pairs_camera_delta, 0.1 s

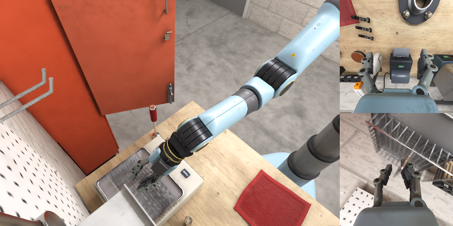R -92 195 626, -65 62 45, 72 69 8, 24. L 420 442 405, 1 59 80, 66 60 -45, 104. Camera 1675, -1 -59 -80

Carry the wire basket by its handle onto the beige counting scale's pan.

R: position x=+9 y=-8 z=-7 grip=+34 | L: position x=+0 y=+0 z=+0
